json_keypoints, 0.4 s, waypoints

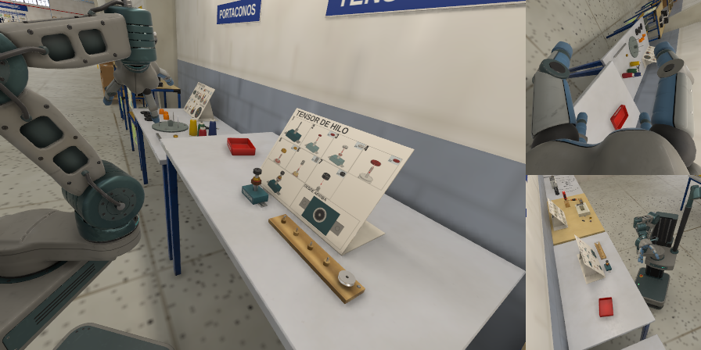R 430 -33 280, 69 47 -55, 69 -65 32, 160, tips 0 -93 158, 93 0 158, 0 93 158, -93 0 158. Base. Camera -251 -517 415, 89 11 -44, 18 -98 12
{"arm": {"points": [346.4, -88.9, 345.3, 367.5, 25.9, 250.9, 491.9, -91.5, 308.2], "thumb": [0.0, -93.3, 157.5], "index": [93.1, 0.0, 157.6], "middle": [0.0, 93.1, 157.6], "ring": [-93.1, 0.0, 157.6]}, "base": [0.0, 0.0, 0.000]}

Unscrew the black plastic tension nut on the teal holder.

{"arm": {"points": [346.3, -88.9, 345.4, 367.4, 25.9, 251.0, 491.8, -91.5, 308.2]}, "base": [0.0, 0.0, -0.250]}
